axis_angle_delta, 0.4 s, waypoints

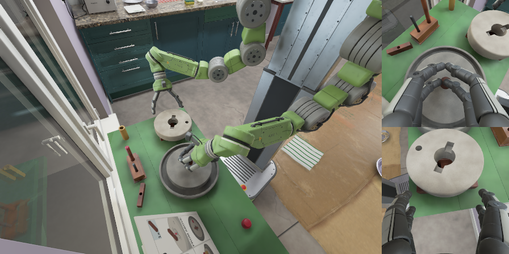R 410 -345 54, 20 54 -82, 94 -35 0, 126, tips 18 -74 147, 18 74 147, -18 74 147, -18 -74 147. L 540 -35 98, 25 -55 -80, -91 -41 -1, 0, tips 18 6 147, 18 -7 148, -18 -13 146, -18 3 145. Base. Camera 749 223 672, -43 -48 -76, -76 65 1

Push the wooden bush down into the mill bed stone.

right position: 0.1 0.0 0.0; rotation: -0.26 0.96 -0.05 0.1
left position: -0.4 0.1 -3.4; rotation: 0.31 0.94 -0.11 0.7; gripper: 0.0; thumb: 0.0 -0.6 -0.2; index: 0.0 0.8 -0.3; middle: 0.0 0.5 -0.1; ring: 0.0 0.1 0.0
base: 0.0 0.0 0.0
